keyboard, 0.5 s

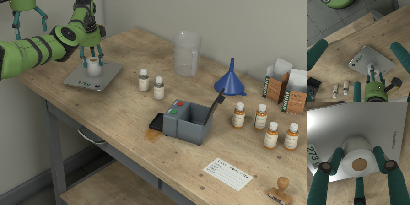R -223 814 1523, 6 99 13, -8 -12 99, 55. L -418 633 1384, 0 100 0, -70 0 71, 102. Camera 882, 1 55 84, 100 -1 0

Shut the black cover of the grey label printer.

R> f1 z16
